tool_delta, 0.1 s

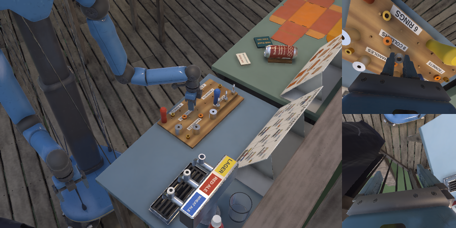R -425 1192 637, 0 100 0, 84 0 54, 94. L 63 1270 1147, 0 100 0, 32 0 95, 26. Base. Camera 1341, -3 76 65, 100 4 0

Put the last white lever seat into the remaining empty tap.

R500500500 L484467470500500500497 B500500500
